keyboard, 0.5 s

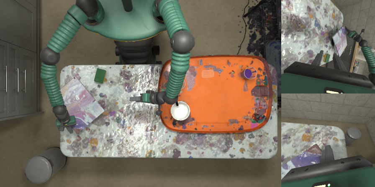R -524 1387 -244, -4 79 -62, -95 -22 -21, 0. L -87 1240 -30, -74 67 -6, -67 -73 12, 39. Base. Camera 1483, -4 100 0, 100 4 0

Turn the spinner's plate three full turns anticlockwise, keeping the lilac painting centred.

R> d118 w19 i3 q5
